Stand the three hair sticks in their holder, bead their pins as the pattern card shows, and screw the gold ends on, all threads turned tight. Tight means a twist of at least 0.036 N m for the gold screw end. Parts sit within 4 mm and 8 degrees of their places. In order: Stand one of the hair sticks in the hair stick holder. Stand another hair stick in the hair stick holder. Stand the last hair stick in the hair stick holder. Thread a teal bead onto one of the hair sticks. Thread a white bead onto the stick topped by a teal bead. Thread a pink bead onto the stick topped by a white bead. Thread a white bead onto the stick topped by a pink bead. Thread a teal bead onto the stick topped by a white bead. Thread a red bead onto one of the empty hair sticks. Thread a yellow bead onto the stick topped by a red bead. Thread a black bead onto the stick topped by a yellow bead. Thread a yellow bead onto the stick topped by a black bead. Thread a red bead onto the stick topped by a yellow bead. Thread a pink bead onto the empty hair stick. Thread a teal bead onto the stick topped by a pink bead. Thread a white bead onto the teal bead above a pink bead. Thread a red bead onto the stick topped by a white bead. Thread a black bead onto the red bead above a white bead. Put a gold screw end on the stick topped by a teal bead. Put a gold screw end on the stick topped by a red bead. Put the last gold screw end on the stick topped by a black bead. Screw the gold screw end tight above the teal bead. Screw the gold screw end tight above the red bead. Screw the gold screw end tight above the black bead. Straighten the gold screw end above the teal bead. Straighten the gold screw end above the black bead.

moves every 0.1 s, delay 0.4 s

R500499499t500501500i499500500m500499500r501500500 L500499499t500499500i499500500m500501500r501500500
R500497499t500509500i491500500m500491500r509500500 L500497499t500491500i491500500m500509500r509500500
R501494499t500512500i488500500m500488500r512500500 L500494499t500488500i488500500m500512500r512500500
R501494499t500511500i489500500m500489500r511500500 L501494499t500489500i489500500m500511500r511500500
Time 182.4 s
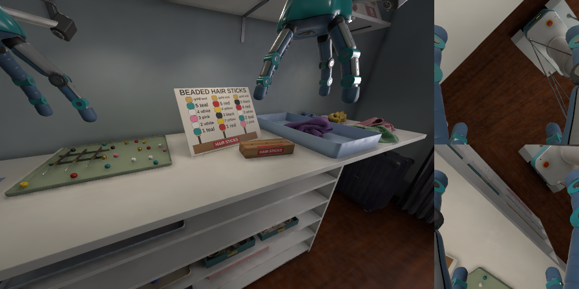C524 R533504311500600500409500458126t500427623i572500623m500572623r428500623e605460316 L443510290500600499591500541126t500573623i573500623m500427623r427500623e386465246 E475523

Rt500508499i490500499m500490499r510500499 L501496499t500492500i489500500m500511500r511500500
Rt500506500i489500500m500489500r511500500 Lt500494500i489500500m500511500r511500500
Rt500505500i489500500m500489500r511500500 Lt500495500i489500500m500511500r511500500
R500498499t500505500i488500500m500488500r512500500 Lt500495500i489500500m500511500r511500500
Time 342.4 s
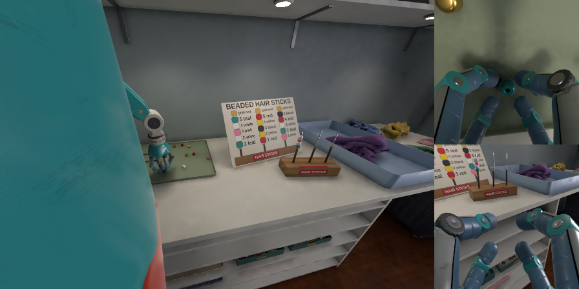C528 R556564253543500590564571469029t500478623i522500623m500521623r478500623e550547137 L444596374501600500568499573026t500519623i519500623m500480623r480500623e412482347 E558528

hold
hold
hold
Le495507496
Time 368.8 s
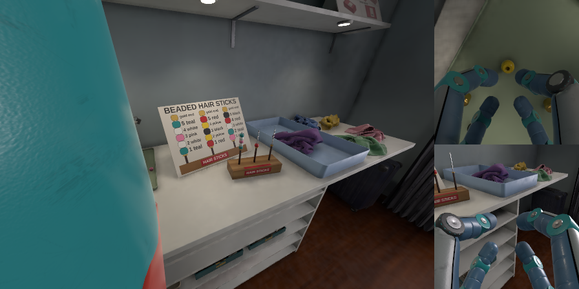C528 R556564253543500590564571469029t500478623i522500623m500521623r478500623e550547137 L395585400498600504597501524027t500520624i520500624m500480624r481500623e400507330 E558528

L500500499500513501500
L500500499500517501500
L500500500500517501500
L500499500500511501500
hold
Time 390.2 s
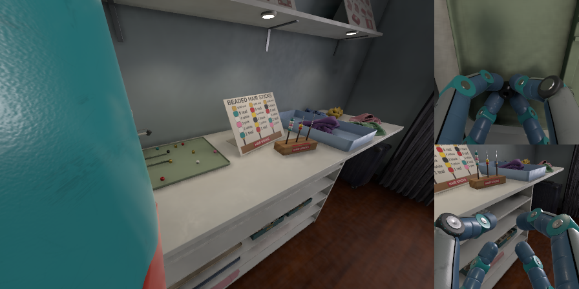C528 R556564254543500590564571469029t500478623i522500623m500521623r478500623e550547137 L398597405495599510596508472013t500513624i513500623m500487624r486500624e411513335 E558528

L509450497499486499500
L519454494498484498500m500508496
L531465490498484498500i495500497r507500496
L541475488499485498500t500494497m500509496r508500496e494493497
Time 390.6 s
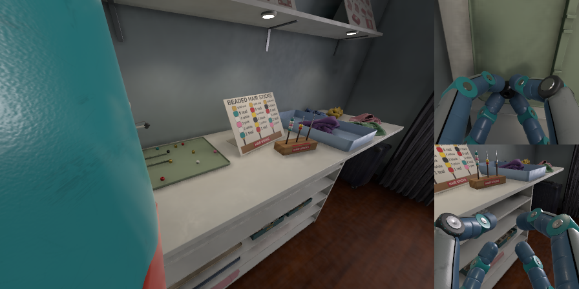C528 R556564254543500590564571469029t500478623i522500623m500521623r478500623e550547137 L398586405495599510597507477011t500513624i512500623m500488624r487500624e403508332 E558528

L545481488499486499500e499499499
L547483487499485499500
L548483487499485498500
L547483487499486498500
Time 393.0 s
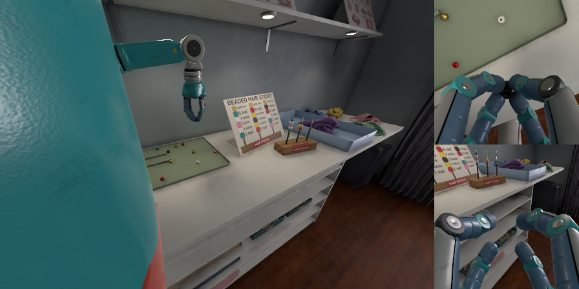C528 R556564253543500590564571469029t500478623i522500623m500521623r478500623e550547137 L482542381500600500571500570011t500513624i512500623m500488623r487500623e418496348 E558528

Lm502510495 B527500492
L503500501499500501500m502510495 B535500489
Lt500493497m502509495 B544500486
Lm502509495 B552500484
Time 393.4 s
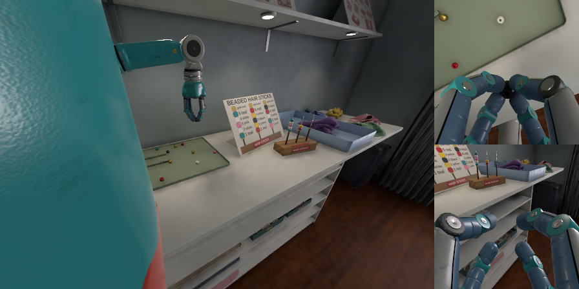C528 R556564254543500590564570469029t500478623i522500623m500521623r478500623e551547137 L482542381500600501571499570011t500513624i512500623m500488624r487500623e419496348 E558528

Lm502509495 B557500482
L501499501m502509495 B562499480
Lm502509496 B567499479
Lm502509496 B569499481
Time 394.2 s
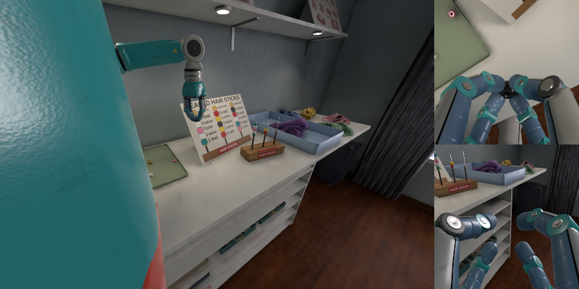C528 R556564253543500590564571469029t500478623i522500623m500521623r478500623e550547137 L482542381500600500571500570011t500513624i512500623m500488623r487500623e419496348 E558528

Lm502510495 B559497487
Lm502510495 B553497492
Lm502510495 B547497496
Lm502510495 B539496498
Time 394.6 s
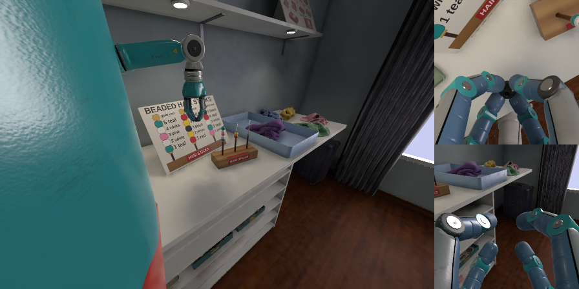C528 R556564253543500590564571469029t500478623i522500623m500521623r478500623e550547137 L482542381499600500571501570011t500513624i512500623m500488624r487500623e418495348 E558528

Lm502510496 B529496502
Lm502510496 B520496509
Lm502510495 B511495512
Lm502510495
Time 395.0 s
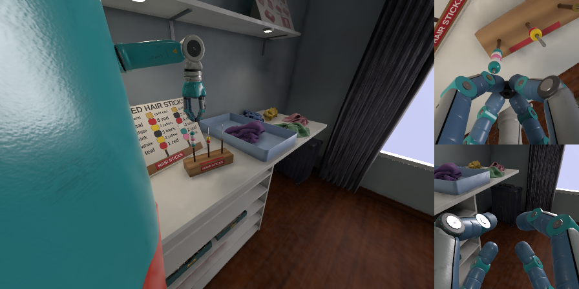C528 R556564253543500590564571469029t500478623i522500623m500521623r478500623e549547137 L482542381499600500571501570011t500513624i512500623m500488623r487500623e418495347 E558528

L498498499m502510495
Lm502509495
Lm502509495
Lm502510495
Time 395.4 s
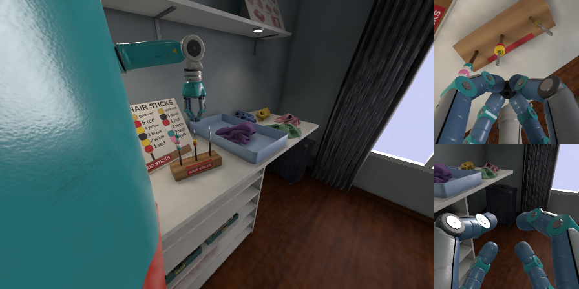C528 R556564253543500590564571469029t500478623i522500623m500521623r478500623e549547137 L482542381499600500571501570011t500513624i512500623m500488624r487500623e418495347 E558528

Lm502510495
Lm502509495
Lm502509495
Lm502509495
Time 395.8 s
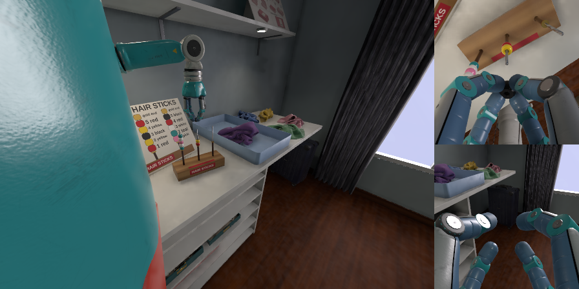C528 R556564253543500590564571469029t500478623i522500623m500521623r478500623e550547137 L482542381499600500571501570011t500513624i512500623m500488624r487500623e418495348 E558528

Lm502509496 B500500500
L500505502498500503500m502509496
L500514506496500506500m502509496
L501516507496500506500m502510495e514499507
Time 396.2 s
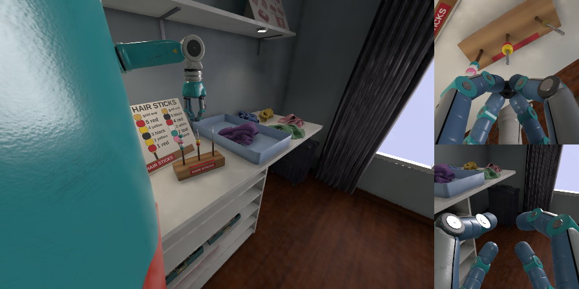C528 R556564253543500590564571469029t500478623i522500623m500521623r478500623e550547137 L482542381500600500571501570011t500513624i512500623m500488623r487500623e419495348 E558528

L500512504m502510495e507495505
L499508501m502510495r508499496e501498501
L498507499500500500500m502510495r508499496e500500500
L499507499m502510495r508499496e501502500
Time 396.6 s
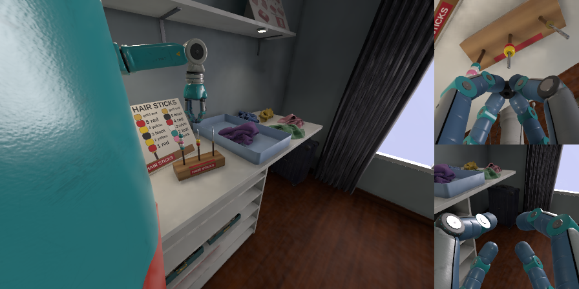C528 R556564254543500590564571469029t500478623i522500623m500521623r478500623e550547137 L482545382495600497571506570011t500513624i512500623m500488624r487500623e422496349 E558528

L500506500m502510496
L500504500m502510496
Lm502509496
Lm502510495
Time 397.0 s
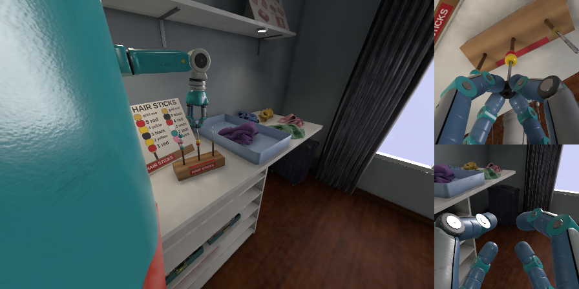C528 R556564254543500590564571469029t500478623i522500623m500521623r478500623e550547137 L482550383492600495571509570011t500513624i512500623m500488623r487500623e423495350 E558528

L500499500m502510495
Lm502510495r508499497
L500507499m502510495r508499497
L500518499m502510495r508499496
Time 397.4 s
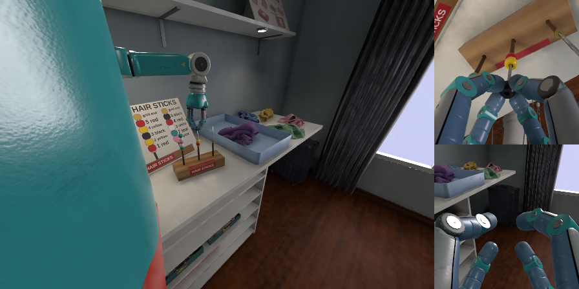C528 R556564253543500590564571469029t500478623i522500623m500521623r478500623e550547137 L482552383492600495571509570011t500513624i512500623m500488624r487500623e423496350 E558528

L499523500m502510495r508499496
L500521500m502510495r508499496
L500513500m502510495r508499496
Lm502510495r508499496
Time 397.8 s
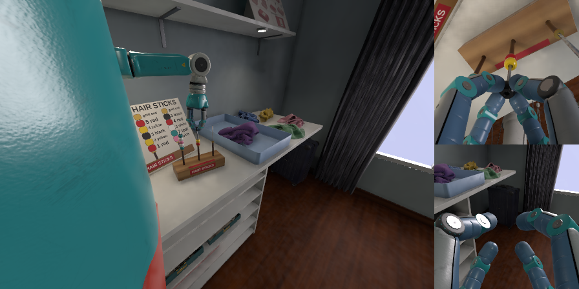C528 R556564253543500590564571469029t500478623i522500623m500521623r478500623e550547137 L482553383492600495571509570011t500513624i512500623m500488624r487500624e423497350 E558528

L499500500m502510495r508499496
Lm502510495r508499496
Lm502510495r508499496
Lm502509495r508499496
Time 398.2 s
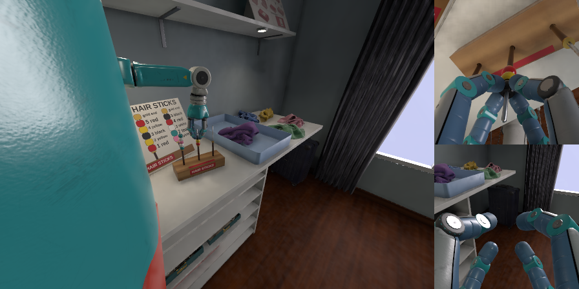C528 R556564253543500590564571469029t500478623i522500623m500521623r478500623e550547137 L482562383492600495571509570011t500513624i512500623m500488624r487500623e424501349 E558528

Lt500496498i497500499m501507497r505499498
L500498500t500499499i499500499m500502499r502500499
Lt500501500i501500500m500499500r499500500
L500498500t500502500i502500500m500498500r498500500
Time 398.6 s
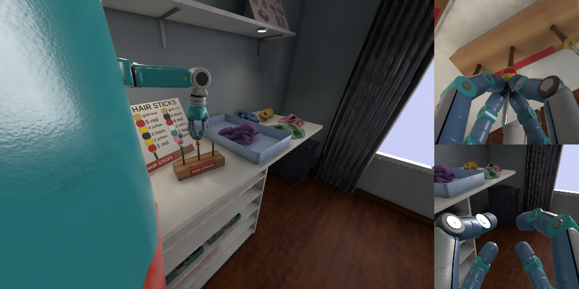C528 R556564253543500590564571469029t500478623i522500623m500521623r478500623e550547137 L482562383492600495571509570011t500513624i512500623m500488624r487500623e424501349 E558528

L499497499t500503500i504500500m500497500r497500500
L499495499t500504500i505500500m500495500r496500500
L500491500t500505499i505500500m500493499r495500499
L500478500m500495499
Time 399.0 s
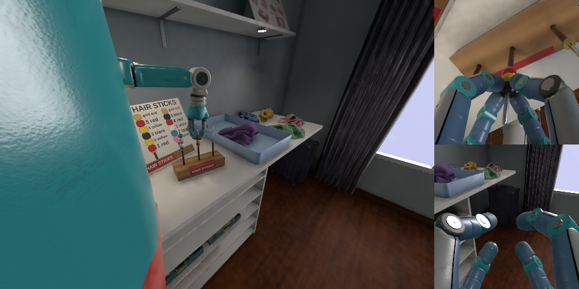C528 R556564253543500590564571469029t500478623i522500623m500521623r478500623e550547137 L482562383492600495571509570013t500514624i512500623m500487624r486500624e424501349 E558528

L500464499i503500501
L498454496r499500500e494480503
L496453491500499500500e490477501
L491456481501497499500e481463498
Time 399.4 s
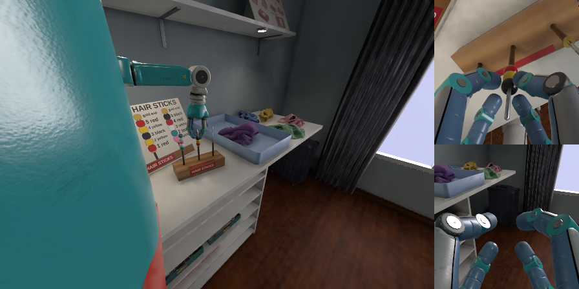C528 R556564253543500590564571469029t500478623i522500623m500521623r478500623e550547137 L482560383492600495571509570022t500518624i517500623m500483624r482500624e424500349 E558528

L485462472501496499500e473461492
L479469469501495499500e468473485
L473478475501494498500e467495480
L465497493501493498500e468513477
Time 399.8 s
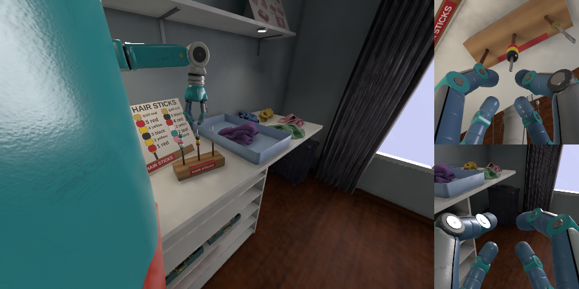C528 R556564253543500590564571469029t500478623i522500623m500521623r478500623e550547137 L481543381492600495570509570026t500520623i519500623m500480623r480500623e421491350 E558528

L458513510501493498500e471519476
L456521517501493498500
L458521518501493498500
L462519516501494499500
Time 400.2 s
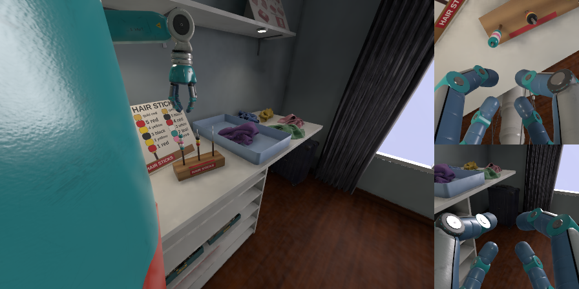C528 R556564254543500590564571469029t500478623i522500623m500521623r478500623e550547137 L472530370495600497565505576027t500520623i520500623m500480623r480500623e408480345 E558528

L468516513502495499500
L482509507
L495502502
hold
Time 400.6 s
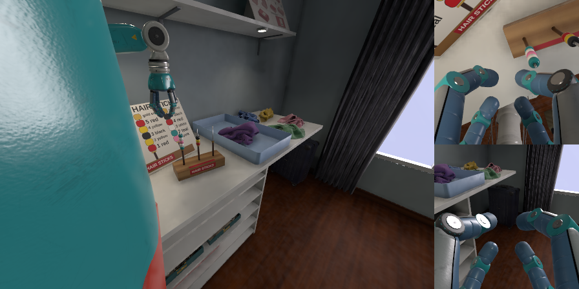C528 R556564254543500590564571469029t500478623i522500623m500521623r478500623e550547137 L455537376499600498557502582027t500520623i520500623m500480623r480500623e397488334 E558528

hold
hold
hold
B497500502
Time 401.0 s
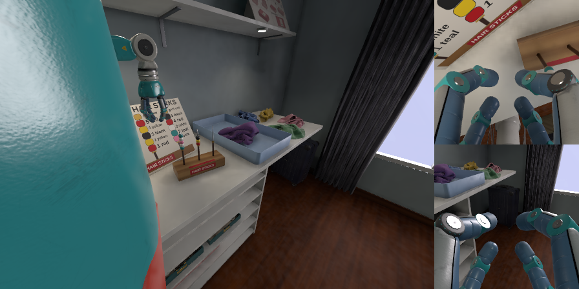C528 R556564253543500590564571469029t500478623i522500623m500521623r478500623e550547137 L446541379500600500553500585027t500520623i520500623m500480623r480500623e394491330 E558528

B490500507
B481500515
L496498498 B471500523
L495498498 B461500529
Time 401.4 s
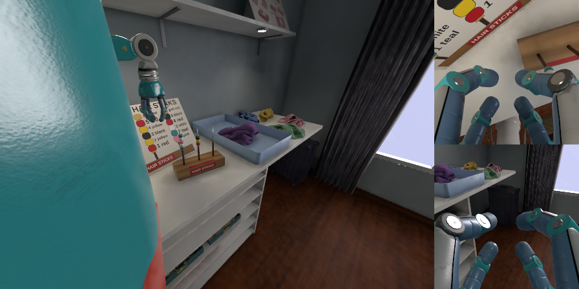C528 R556564253543500590564571469029t500478623i522500623m500521623r478500623e550547137 L446541379500600500553500585027t500520623i520500623m500480623r480500623e394491330 E558528

R498498499 B453500536
B446500543
R499499500 B441501549
L499499499 B435500554
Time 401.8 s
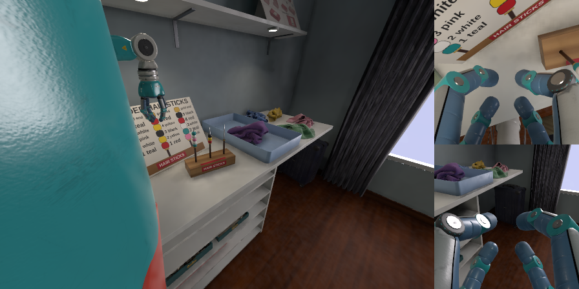C528 R556564253543500590564571469029t500478623i522500623m500521623r478500623e551547137 L446541379500600500553500585027t500520623i520500623m500480623r480500623e396491332 E558528

B432500561
B431500565
B431499568
L500499500 B434498570
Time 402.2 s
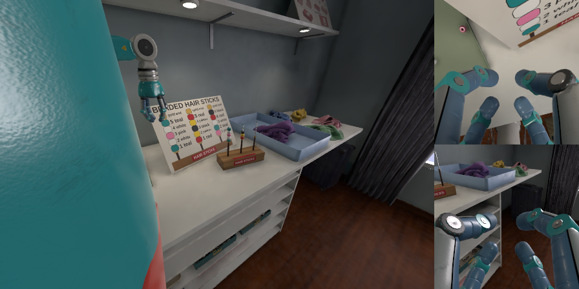C528 R556564254543500590564571469029t500478623i522500623m500521623r478500623e551547138 L446541379500600500553500585027t500520623i520500623m500480623r480500623e398491333 E558528

B437498567
B442498562
B447497557
B455497550
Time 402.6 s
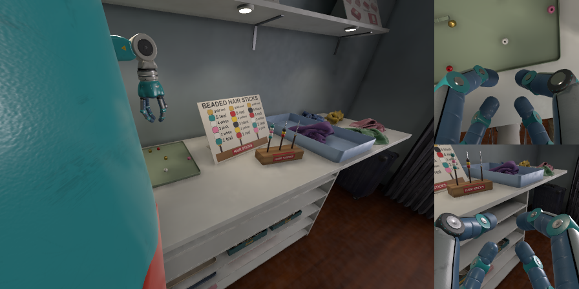C528 R556564254543500590564571469029t500478623i522500623m500521623r478500623e551547138 L446541379500600500553500585027t500520623i520500623m500480623r480500623e399491333 E558528

B464497540
L503500502 B472496530
L503499501 B482496518
R501499499
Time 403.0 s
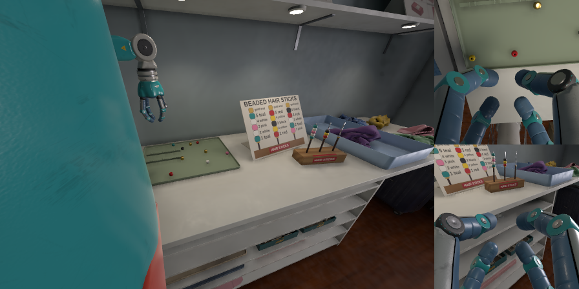C528 R556564254543500590564570469029t500478623i522500623m500521623r478500623e551547138 L446541379500600500553500585027t500520623i520500623m500480623r480500623e397491332 E558528

hold
L504500503
hold
hold
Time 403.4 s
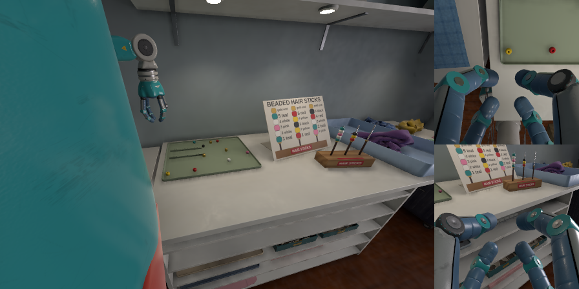C528 R556564254543500590564570469029t500478623i522500623m500521623r478500623e551547138 L446541379500600500553499585027t500520623i520500623m500480623r480500623e395491331 E558528

hold
hold
L502513498t500504500i504500500m500496500r496500500 B500500500
L502528494
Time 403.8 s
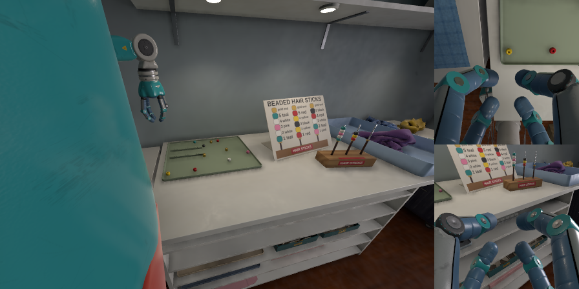C528 R556564254543500590564571469029t500478623i522500623m500521623r478500623e550547137 L446541379500600500553500585027t500520623i520500623m500480623r480500623e394491330 E558528

L502538492
L503542492t500501500
L504545491500499500500
L504544491
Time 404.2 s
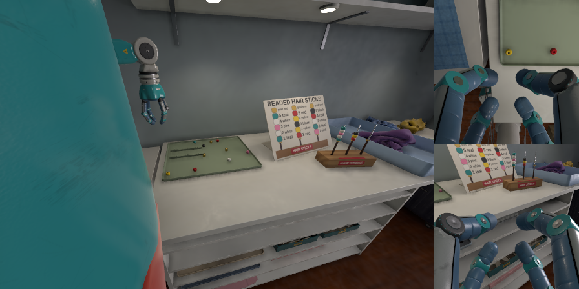C528 R556564253543500590564571469029t500478623i522500623m500521623r478500623e550547137 L446545379500600500553500585030t500522623i521500623m500479623r479500623e394491330 E558528

L503544491
L503543491
L503539492e507523493
L503532493e507521493
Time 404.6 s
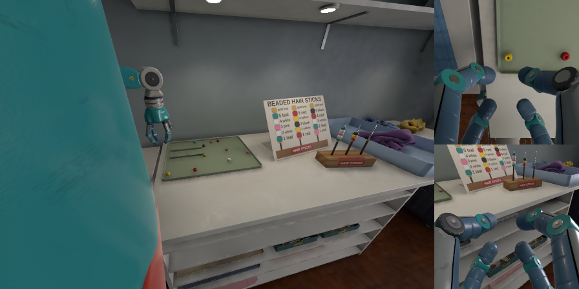C528 R556564253543500590564571469029t500478623i522500623m500521623r478500623e550547137 L448564375500600500552500585034t500524623i523500623m500476623r476500623e395499328 E558528

L502519496
hold
L500499500
hold
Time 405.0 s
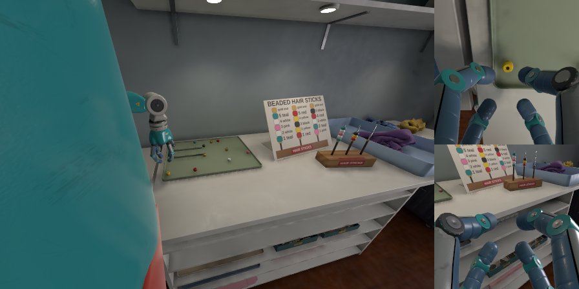C528 R556564253543500590564571469029t500478623i522500623m500521623r478500623e550547137 L449582371500600500552500585034t500524623i523500623m500476623r476500623e397508326 E558528

L500500500
L503509500
L506517500
L506520500500499500500
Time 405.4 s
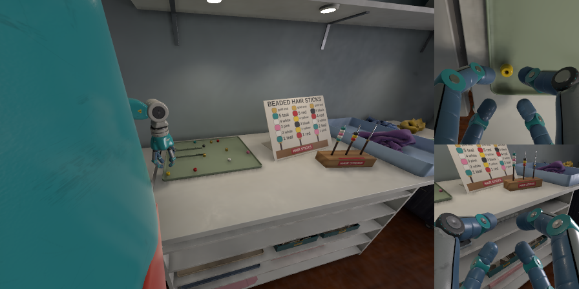C528 R556564253543500590564571469029t500478623i522500623m500521623r478500623e550547137 L450586371500600500552500585034t500524623i523500623m500476623r476500623e398511325 E558528

L504518500
L501516500
L500514500
L500508499
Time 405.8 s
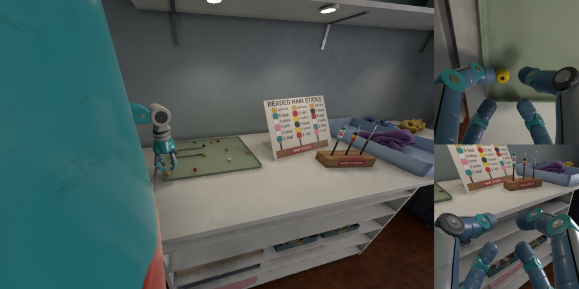C528 R556564253543500590564571469029t500478623i522500623m500521623r478500623e550547137 L451591371500600500552500585034t500524623i523500623m500476623r476500623e400514325 E558528

hold
L500499500
hold
Lt500496500i495500500m500504500r504500500
